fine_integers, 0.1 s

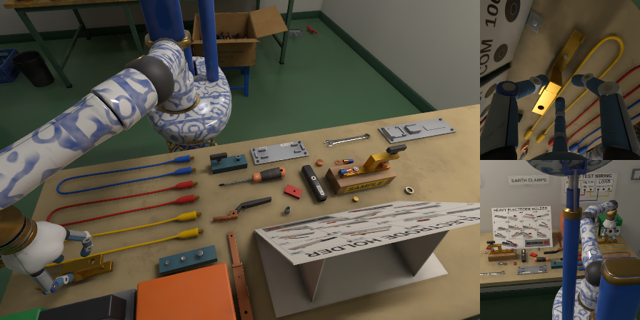R 603 -255 61, 0 -1 -100, -100 -4 0, 43, tips 0 -30 146, 26 15 146, -25 15 147. Base. Camera 812 68 583, -61 14 -78, 22 98 1
60310,-25460,6062,22650,-21676,87,4334,0,-3041,14634,2576,1488,14649,-2488,1459,14669,0,0,0

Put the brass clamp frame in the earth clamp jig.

60316,-25445,6073,22649,-21677,86,3609,0,-2897,14635,2179,1289,14649,-2089,1160,14670,10,4,2
